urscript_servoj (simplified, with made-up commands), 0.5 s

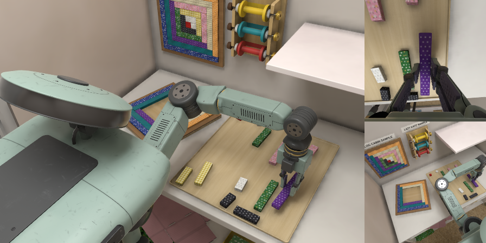R joints -10 110 79 102 69 96 -89, 571 -333 67, 1 0 -100, -10 -100 0, 24. Torso joints 496. Base. Camera -198 -526 939, 62 47 -63, 56 -82 -6
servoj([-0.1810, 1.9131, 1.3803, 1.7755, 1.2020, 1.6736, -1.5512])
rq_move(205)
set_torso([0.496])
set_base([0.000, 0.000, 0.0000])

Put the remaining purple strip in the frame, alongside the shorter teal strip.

servoj([-0.5592, 1.8546, 1.2760, 1.9409, 1.2089, 1.7251, -1.3130])
rq_move(226)
set_torso([0.495])
